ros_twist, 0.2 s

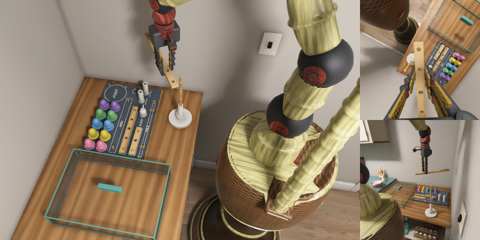R 473 -138 403, 0 1 -100, 74 68 0, 25. Base. Camera 147 593 1236, 19 -53 -83, -93 -35 1

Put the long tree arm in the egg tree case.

twist: {linear: {x: 0.075, y: 0.006, z: -0.052}, angular: {x: -0.01, y: 0.00, z: 0.71}}
gripper: {position: 0.015}
cmd_vel: {linear: {x: 0.000, y: 0.000}, angular: {z: 0.00}}
